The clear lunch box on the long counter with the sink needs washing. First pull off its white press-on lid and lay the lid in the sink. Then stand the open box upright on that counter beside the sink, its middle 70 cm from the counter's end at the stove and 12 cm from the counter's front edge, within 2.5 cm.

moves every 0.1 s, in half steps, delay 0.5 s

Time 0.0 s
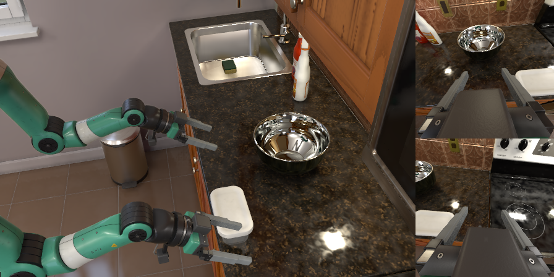C540 R507688386583554514517500401080e398668367 L490694484583554514517500401080e380669465

hold
B503500506
B512499520
B523499539
B532499554
B536499560
B534499558
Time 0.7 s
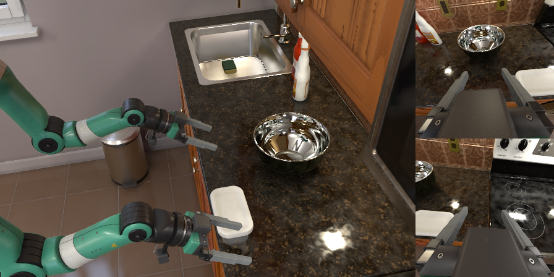C540 R507688386583554514517500401080e398668367 L490694484583554514517500401080e380669465

B528499548
B518499531
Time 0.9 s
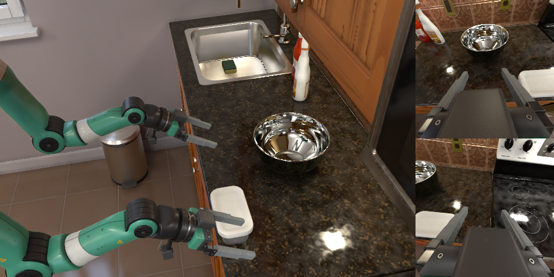C540 R511688391582554517521500402080e400668368 L490695489582554517521500402080e380669465

hold
hold
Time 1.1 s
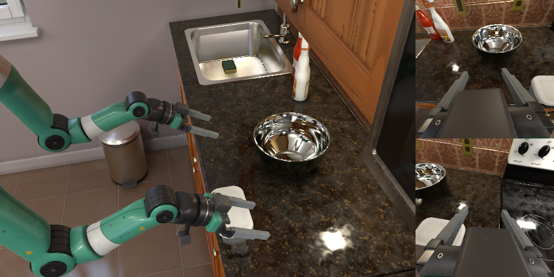C540 R519688405581554524529500404080e410668372 L490694501581554524529500404080e382669467

hold
hold
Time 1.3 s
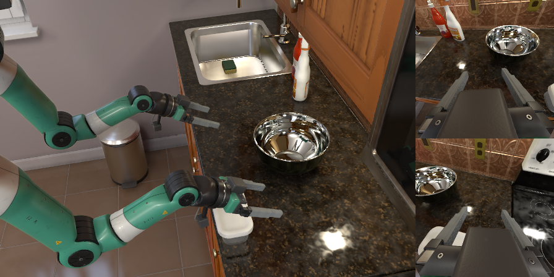C540 R527688419578554531537500407080e421668377 L490694512578554531537500407080e385669470

hold
R499506502500504491500 L509502482507498495500
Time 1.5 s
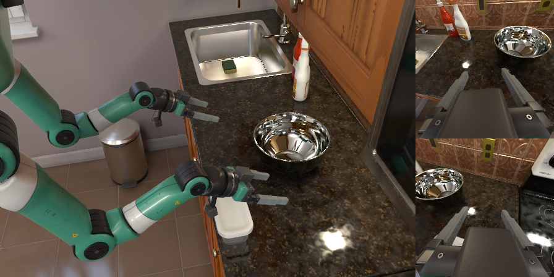C540 R530688426577554534540500409080e427668380 L490694517577554534540500409080e386669471

R497512505498508481500 L518502462515498487500
R494516508499510471500 L525502443520500481500
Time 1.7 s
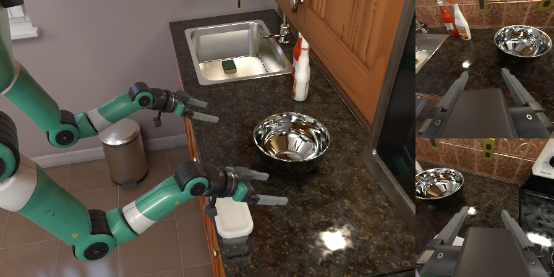C540 R529688425577554534540500408080e428668381 L489695516577554534540500408080e386669471

R493518510499510466500 L528500432523502475500
R491518509500506462500 L529500425523508471500
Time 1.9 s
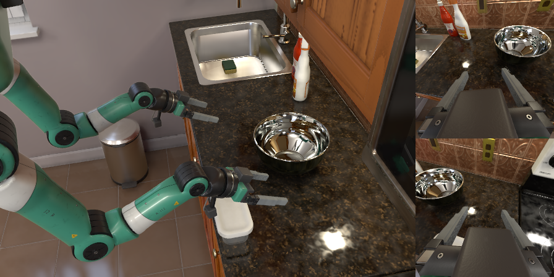C540 R529688425577554534540500408080e427668380 L489694516577554534540500408080e386669471

R491518509502500463500 L531498422522514468500
R489520508504492464500 L530498419517524468500
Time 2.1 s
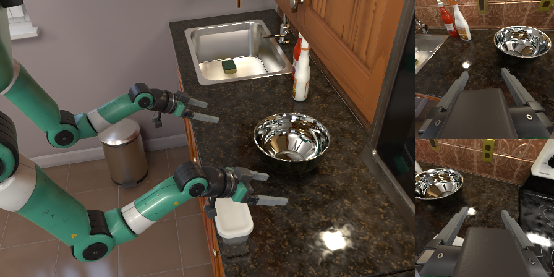C540 R529688425579552533539499408080e427669380 L490694515578553535541501409080e386669471

R488520506507486466500 L530498419516532468500
R488520503511478468500 L528498418511538468500
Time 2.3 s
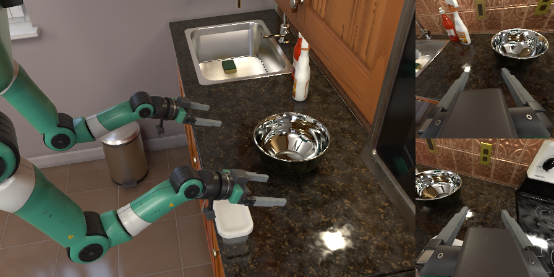C540 R529690426583546530536496407080e424669380 L492695511580546538541504409080e385669469

R487520500513474468500 L525498419509544467500
R486518498514472471500 L524496418507546468500
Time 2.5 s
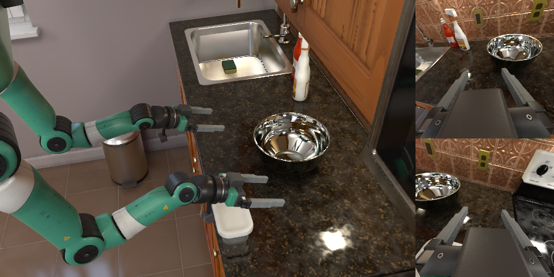C540 R529691426588538528533492406080e421670380 L494695506584538540540507409080e383670467

R486514498513470473500 L521494419507548468500
R484512497511468477500 L517492417507552472500
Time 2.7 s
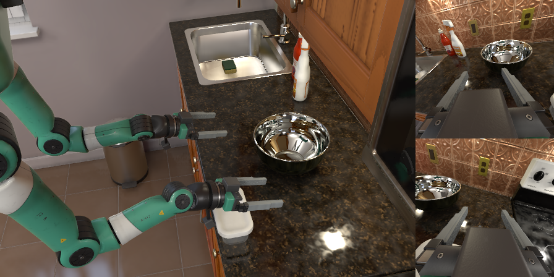C540 R528693427591529530534490407080e419671379 L497694499589528536535508407080e382670465

R482512496508464479500 L514490416510556478460
R480510495501460483500 L511486417511560485460
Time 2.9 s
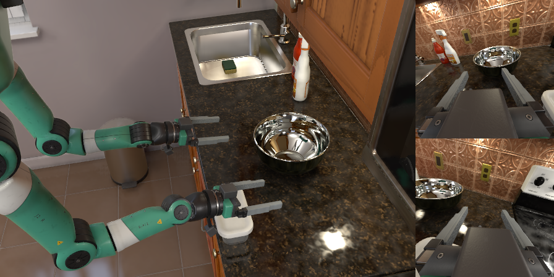C540 R527694427591520536539489408080e417671377 L499694493594519528527509404080e381671465

R479508492496458489500 L508484418514562493460
R480504491491454496500 L507482421516564503460
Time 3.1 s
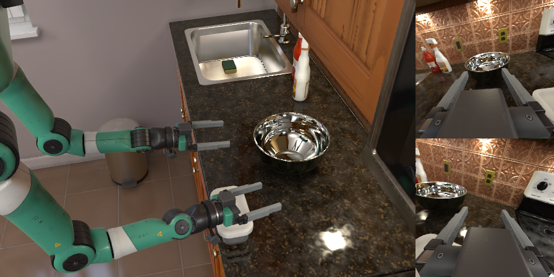C540 R526696427590511543544489411080e417671376 L501694487598510516516509402080e382671465

R479504488487450500500 L503480424519566511468
R479502483482448505500 L500478427524566518500
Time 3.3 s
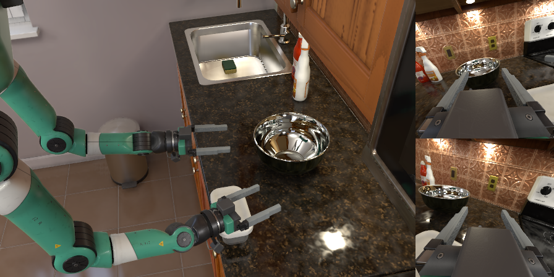C540 R525697426586504551551488415080e418671376 L502693481600502503503510401080e384670466

R478500481476446508500 L496476429526566524500
R475496477472446513500 L491474431529566532500
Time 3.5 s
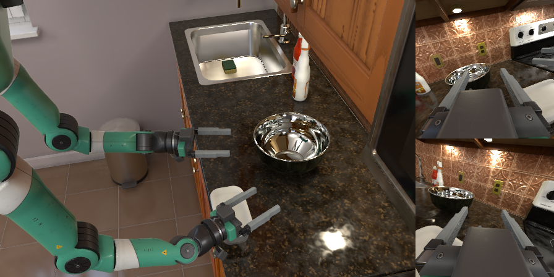C540 R524697426580500559559486420080e421671375 L503692475599498487488514402067e387669468

R473492474467444518500 L486470436532564535500
R473488469464446520500 L481466438535560539500
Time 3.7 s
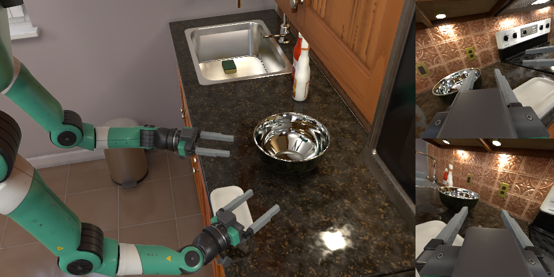C540 R522697425573500569568483428080e423670374 L504690468596499471471518406038e390668470

R472486467461448521500 L477462440537556542500
R468482465458450522500 L472458442539552543500
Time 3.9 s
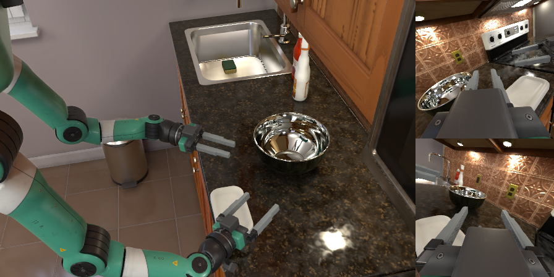C540 R521697424562503578577481439080e427669372 L504688462589505454454522414028e393666472

R466478464458450522500 L470454446541550544500
R466476464457454524500 L465452448541546544500
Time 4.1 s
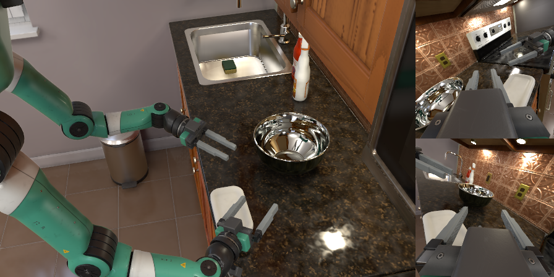C540 R519697422550511586586479453080e431668370 L503686457578516440438524425028e397664474

R466474464458456522500 L463450451541542544500
R467472467459460520500 L460450454538538540500
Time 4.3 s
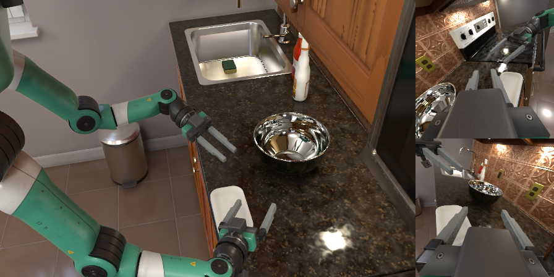C540 R516696420536522591593481468080e435666368 L502683452566529430425523439028e403661476

R470474470463464518500 L462452460536532537500
R477480478473474514500 L472466471526522525500
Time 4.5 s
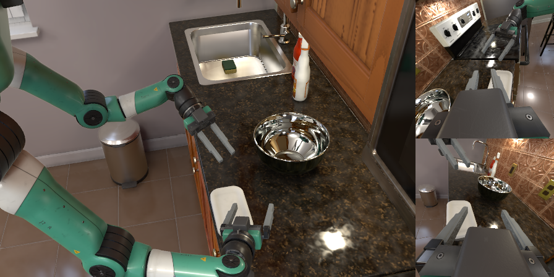C540 R514695417522534591597483483080e441663366 L499680447551544426414520452028e409657476

L484480483
R493494497
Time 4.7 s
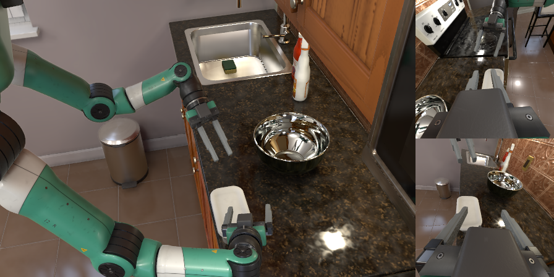C540 R511693414509545589599489496080e446660365 L497676443536557426407514465028e415651476

hold
hold
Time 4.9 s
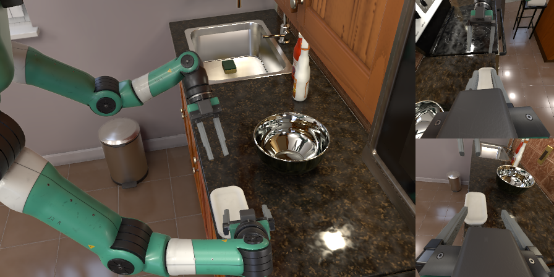C540 R509691411497555584600494508080e451657365 L494673440522568430403506475028e422645474

hold
hold
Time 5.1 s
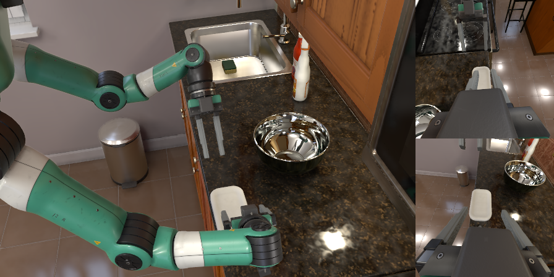C540 R507689410489560579599499515080e455654365 L492670437513574434402501482028e426640471

R500506500e500506500 L500506500e500506500
R500518500e500518500 L500518500e500518500
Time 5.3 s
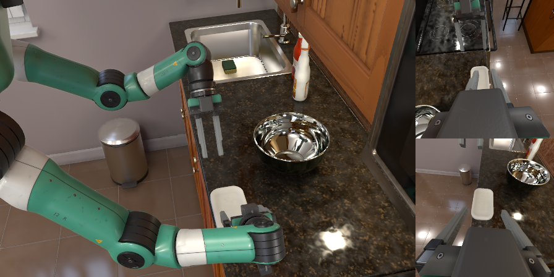C540 R507689409487561578599500516080e456653365 L491669437511575435402500483028e427638470

R500534500e500534500 L500534500e500532500
R500550500e500546500 L500548500e500546500
R500564500e500554500 L500562500e498556499
R500566500e500556500 L500566500e498558499
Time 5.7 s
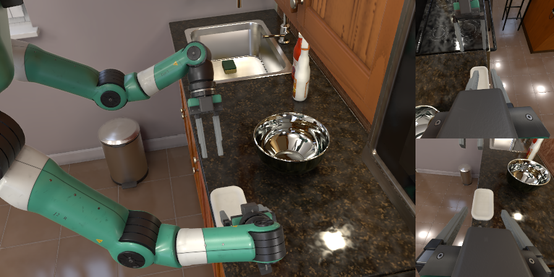C540 R507689409487561578599500517080e456652365 L491669437511575435401500483028e428638470

R500564500e500556500 L500564500e498558499
R500560500e500556500 L500560500e500556500
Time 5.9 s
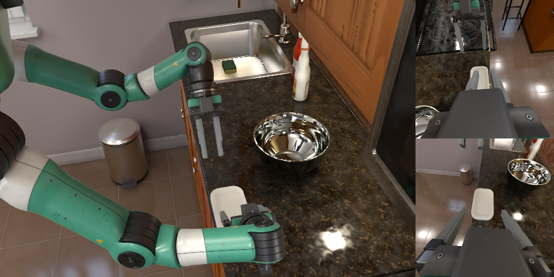C540 R507690409487561578599500517080e456653365 L491670437511575435401500483028e428639470

R500554500e500556500 L500554500e500556500
R500554500e500556500 L500554500e500556500
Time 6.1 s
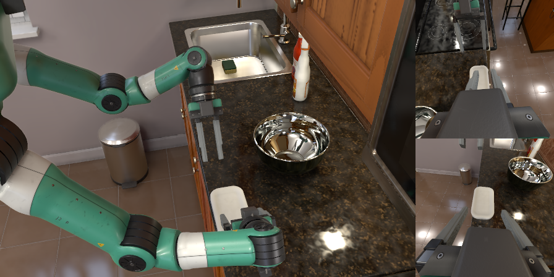C540 R507693409487561578599500517080e456656365 L491673437511575435401500483028e428642470

R500554500e500556500 L500554500e500556500
R500556500e500556500 L500556500e500556500
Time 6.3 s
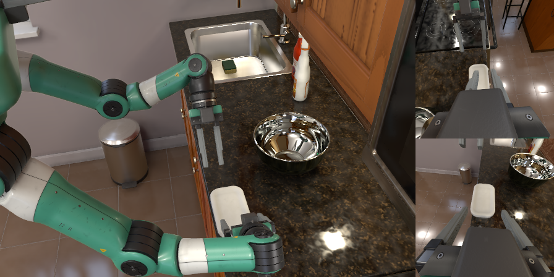C540 R507698409487561578599500517080e456661365 L491679437511575435401500483028e427647470

R500556500e500556500 L500556500e500556500
R500556500e500556500 L500554500e500556500
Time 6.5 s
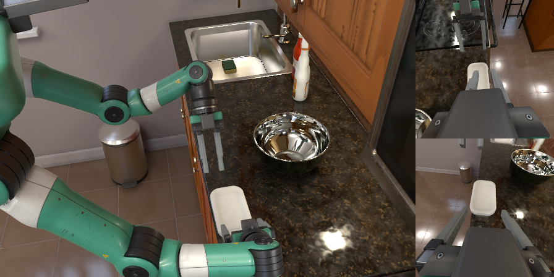C540 R507703409487561578599500517080e456665365 L491684437511575435401500483028e427651470

R500556500e500556500 L500554500e500556500
R500556500e500556500 L500556500e500556500
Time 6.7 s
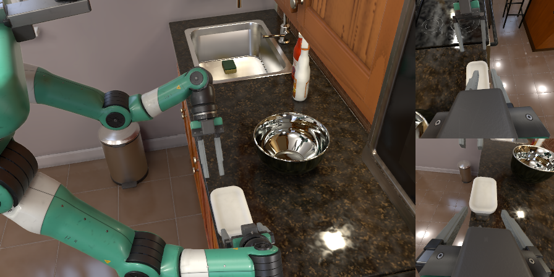C540 R507707409487561578599500517080e456669365 L491688437511575435401500483028e427656470

R500554500e500556500 L500556500e500554500
R500552500e500556500 L500552500e502554501
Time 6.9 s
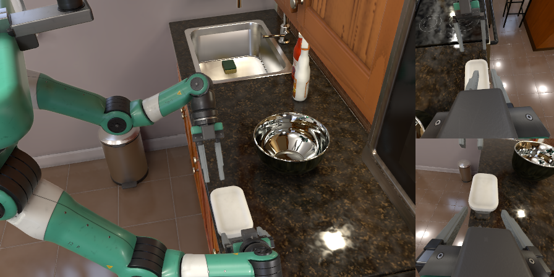C540 R507712409487561578599500517080e456674365 L491692437511575435401500483028e427660470

R500542500e500556500 L500544500e504552500
R500530500e500544500 L500528500e504538500
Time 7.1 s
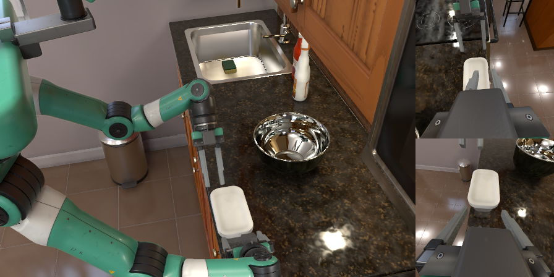C540 R507716409487561578599500517080e456678365 L491697437511575435401500483028e427664470

hold
hold
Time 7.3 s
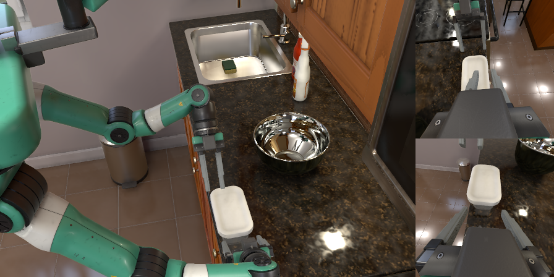C540 R507721409487561578599500517080e456682365 L491701437511575435401500483028e427669470

hold
hold
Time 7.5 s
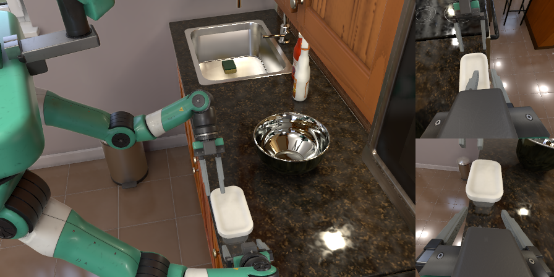C540 R507725409487561578599500517080e456687365 L491705437511575435401500483028e427673470

R497510507504500500500 L500506496502500501500
R492518516511500501500 L500508491
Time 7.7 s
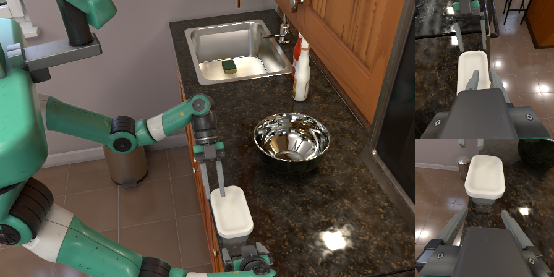C540 R506728409487561578599500517080e456691365 L491708437511575435401500483028e428677470

R488524525517500501500 L501510485504500500500
R486522533517500501500 L501512483506500501500
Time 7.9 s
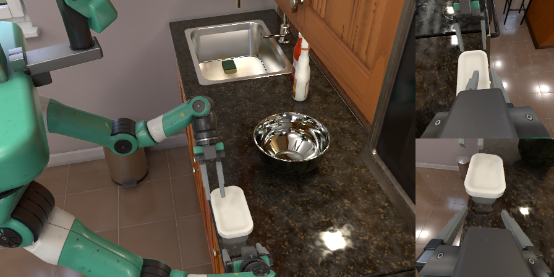C540 R507728409487561578599500517080e456692365 L491708437511575435401500483028e428678470

R487518540513500502500 L502514481506500501500
R490512548 L501514479506500501500
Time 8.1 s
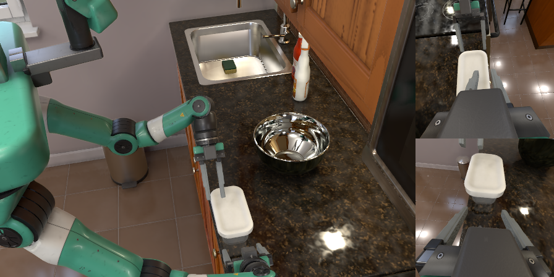C540 R507728410487561578599500517080e456692365 L491709437511575435401500483028e428678470

R490508553 L502514477506500501500
R490504553 L501514479506500501500
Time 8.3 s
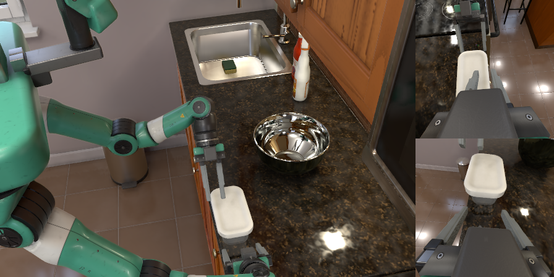C540 R506730411487559580599500517080e456693366 L491709436511576436401500483028e428678470

R490502548 L501514479506500501500
R493502543 L501514479506500501500
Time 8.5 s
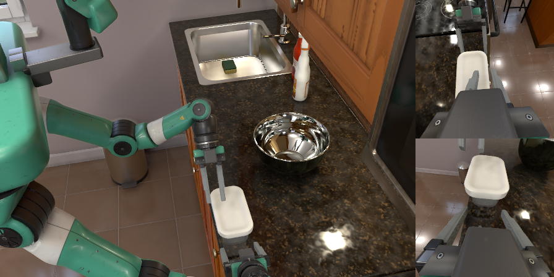C540 R505732413486555582599500517080e455693366 L491710435511577437401500483028e428678469

R495500533 L501514479506500501500
R497500525 L501514479506500501500
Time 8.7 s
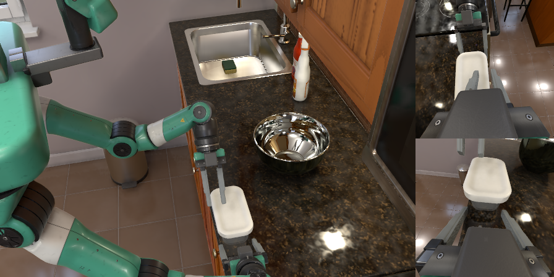C540 R504733417486554583599500517080e454694367 L491711433511578438401500483028e428678468

R497500516 L501512479
R497500510 L501512483504500500500
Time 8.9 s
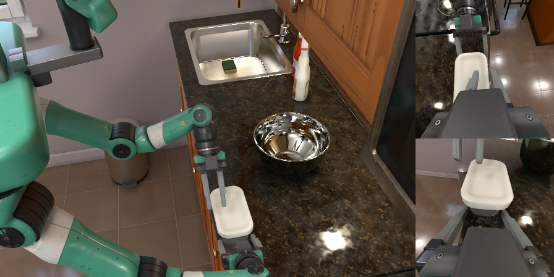C540 R503733421486553583599500517080e453695369 L491712431510579440401500483028e428678466

L501514489
R498500504500500500460 L501518494
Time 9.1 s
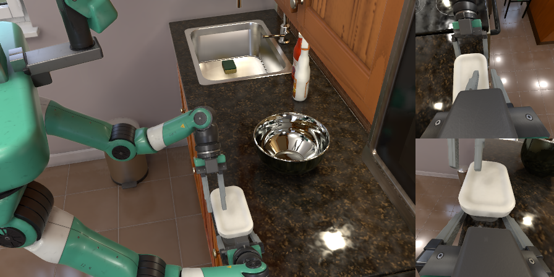C540 R503733425486553583599500517080e453695371 L492713430510580441401500483028e428678465

R499500502500500500460 L499520497
R500500500500500500460 L500518500
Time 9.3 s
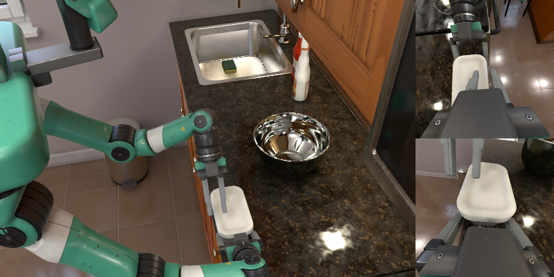C540 R502733427486553583599500517080e452696372 L492714428510581442401500483028e428678464

R500500500500500500490 L500514500
R500500500500500500490 L502510501
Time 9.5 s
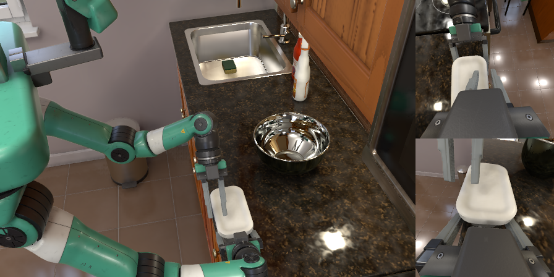C540 R502733427486553583599500517080e452696372 L492715427510582443401500483028e428678463

R500500500500500500490
hold
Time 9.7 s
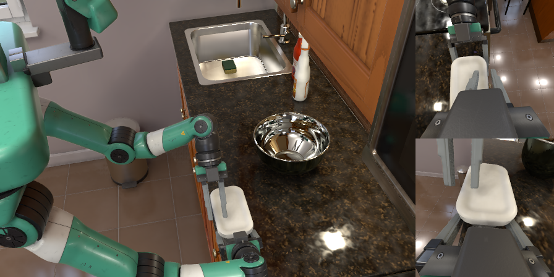C540 R502733428486553583599500517079e452696372 L492717426510582443401500483028e428678462

L500506500
L500506500502500501473
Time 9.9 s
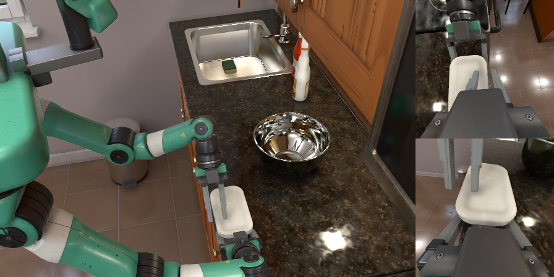C540 R502733428486553583599500517077e452696372 L492718426510582443401500483028e428679462

hold
hold
hold
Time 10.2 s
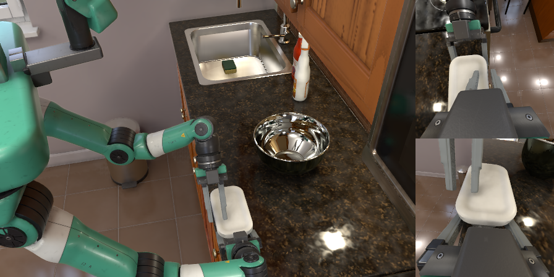C540 R502733428486553583599500517077e452696372 L492718426510582443401501483028e427679462

hold
hold
hold
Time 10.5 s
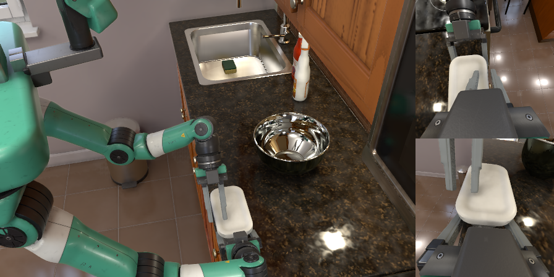C540 R502733428486553583599500517077e452696372 L492718426510582443401501483025e427679462

hold
L500504500
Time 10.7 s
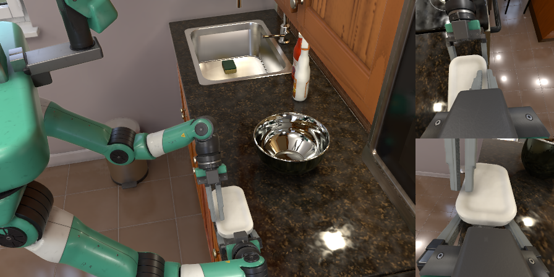C540 R502733428486553583599500517077e452696372 L492718426510582443401501484011e428679462

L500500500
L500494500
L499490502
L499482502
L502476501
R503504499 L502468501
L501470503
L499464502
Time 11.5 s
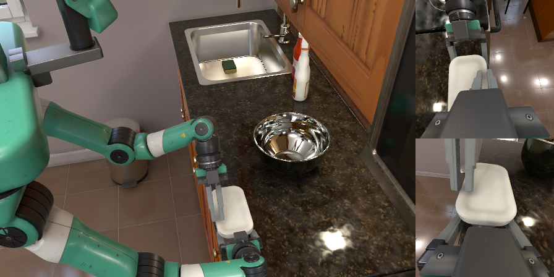C540 R502733428486553583599500517077e452696372 L492718426510582443401500484011e428679462

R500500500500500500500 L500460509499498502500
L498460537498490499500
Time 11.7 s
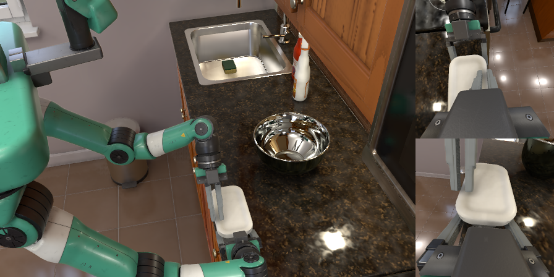C540 R502733428486553584599500517077e452696372 L492718426509582444401500484011e428679462

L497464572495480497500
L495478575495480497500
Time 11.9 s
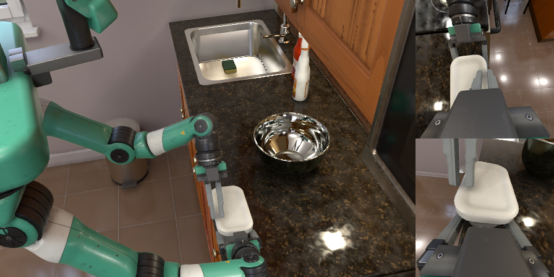C540 R502733428486553583599500517077e452696372 L492715426510582444401500483012e428678462

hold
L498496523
